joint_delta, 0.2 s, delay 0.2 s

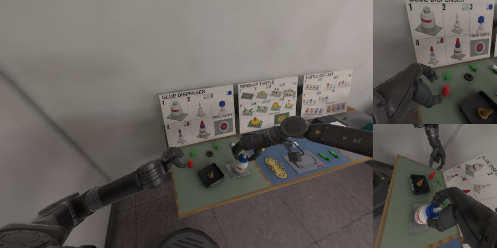R joints 106 48 -118 99 -52 44 123, 455 -154 103, 0 0 -100, 7 100 0, 37, tips 16 21 124, 24 72 125, 6 73 125, -10 42 56, -22 42 50. L joints 20 39 -45 135 3 -81 102, 409 112 62, 30 -51 -81, -86 -51 0, 42, tips 15 -19 125, 24 -76 125, 6 -75 126, -10 -40 66, -21 -39 60. Torso joints 265. Base. Camera 107 18 581, 72 17 -67, 22 -98 -1

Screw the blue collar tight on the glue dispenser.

R426395592324568803116506t500497500i500503500m500502500r500499508l501497505 Lt500500500i500500500m500500500r500500500l500500499 B500500500
